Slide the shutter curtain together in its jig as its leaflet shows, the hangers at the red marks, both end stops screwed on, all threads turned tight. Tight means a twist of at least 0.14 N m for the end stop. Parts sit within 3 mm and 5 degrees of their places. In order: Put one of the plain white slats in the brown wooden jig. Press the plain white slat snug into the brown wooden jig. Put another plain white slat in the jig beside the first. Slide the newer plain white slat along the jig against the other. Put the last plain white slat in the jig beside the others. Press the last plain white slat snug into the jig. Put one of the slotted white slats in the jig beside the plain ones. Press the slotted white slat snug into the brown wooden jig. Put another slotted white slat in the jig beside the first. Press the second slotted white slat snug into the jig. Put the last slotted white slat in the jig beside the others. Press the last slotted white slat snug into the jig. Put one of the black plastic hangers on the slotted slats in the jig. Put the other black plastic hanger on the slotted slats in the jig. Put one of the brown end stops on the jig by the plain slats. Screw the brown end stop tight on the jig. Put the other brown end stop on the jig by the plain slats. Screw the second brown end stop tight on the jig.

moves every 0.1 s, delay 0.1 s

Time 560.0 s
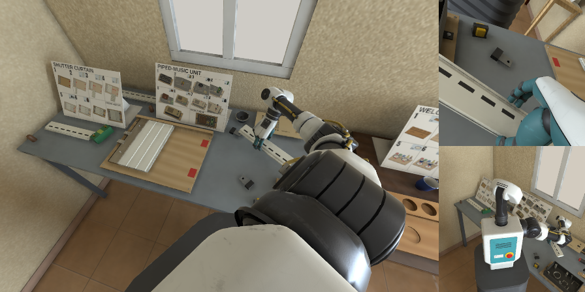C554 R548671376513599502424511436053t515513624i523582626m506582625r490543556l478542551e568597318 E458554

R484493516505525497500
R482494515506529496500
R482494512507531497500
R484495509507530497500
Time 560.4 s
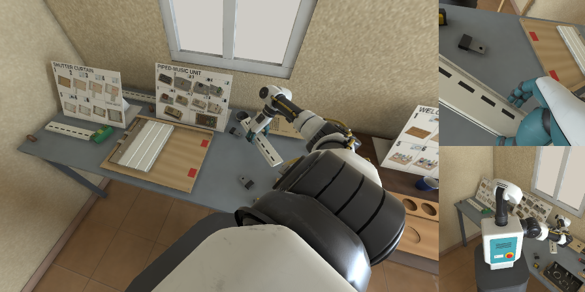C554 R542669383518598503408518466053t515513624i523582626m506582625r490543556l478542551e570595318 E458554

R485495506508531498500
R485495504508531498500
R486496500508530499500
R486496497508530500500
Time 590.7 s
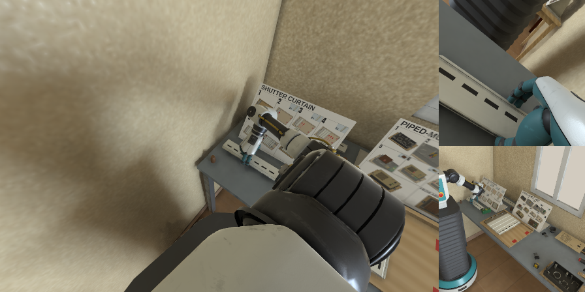C554 R532682362500600500438501421054t516512624i523580625m506580625r490540560l479540554e563607312 E458554

R500479499t500516498r500501498l500501498
R499487499
hold
Rr499501499l500501499
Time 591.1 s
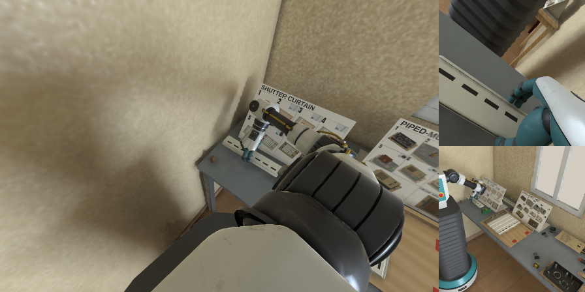C554 R532675362500600500438500421054t515512624i523580625m506580625r490541557l478541552e569602313 E458554

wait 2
R497500498501504499500r500501499
R494502497503510498500
R491504496505518498500
R489505495507524498500
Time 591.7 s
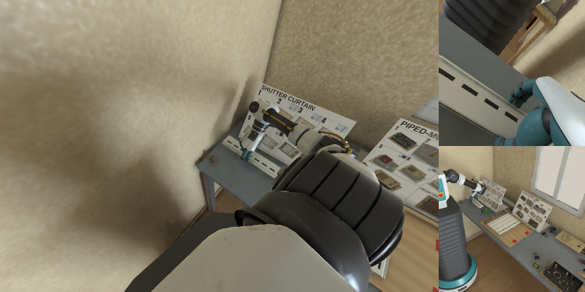C554 R531676362502600502433502425054t515512624i523580625m506580625r490542556l478542551e571602311 E458554

R489503495506523499500
R491501496505519500500
R493500497504518500500
R495500497504519500500
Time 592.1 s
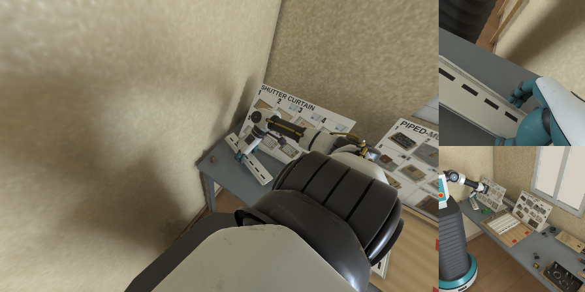C554 R527678361505599509414509449054t515512624i523580625m506580625r490542556l478542551e579597308 E458554

R495499497505523501500
R495497496506527501500
R496495496505529502500
R496494496505529503500
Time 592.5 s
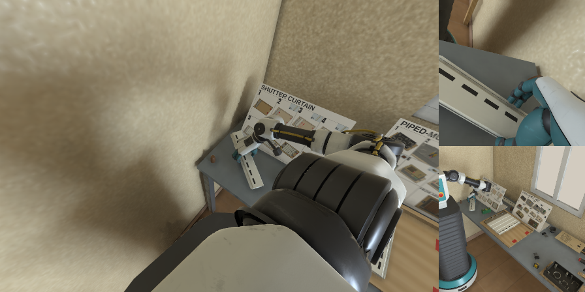C554 R526678360509599513402511485054t515512624i523580625m506580625r490542556l478542551e588586305 E458554

R497494497505527503500
R497494497504525504500
R498494497503525504500
R498493497503526504500
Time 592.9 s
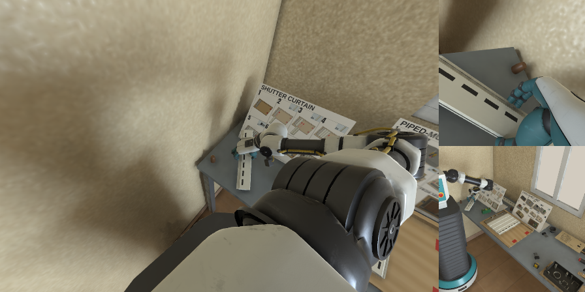C554 R525676359510598515402507519054t515512624i523580625m506580625r490542556l478542551e592583302 E458554

R499492497503526504500
R500492498503526504500
R501492499503528504500
R501491500503529505500
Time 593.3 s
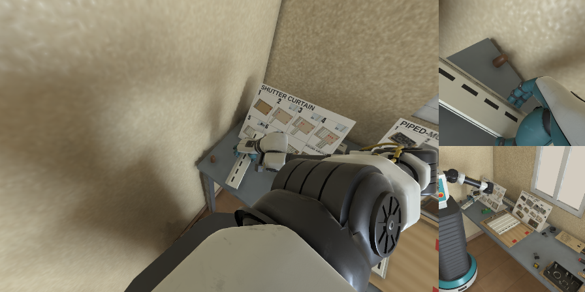C554 R525673358510598515415500553054t515512624i523580625m506580625r490542556l478542551e594587293 E458554

R502491500503530505500
R502491500503530505500
R502490500503530505500t502516498r500501500
R502490500502530506500
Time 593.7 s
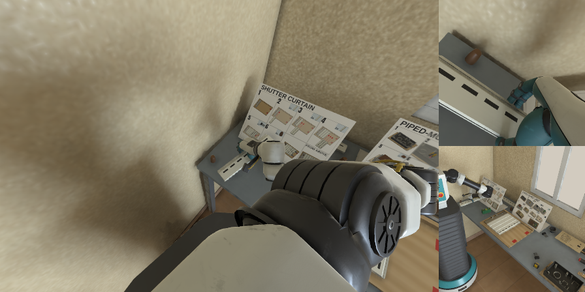C554 R526670358509598515449492585054t515512624i523580625m506580625r490542556l478542551e593595283 E458554

R503491500502530506500
R503492501501530506500
R503492501501530505500
R503491501501530505500
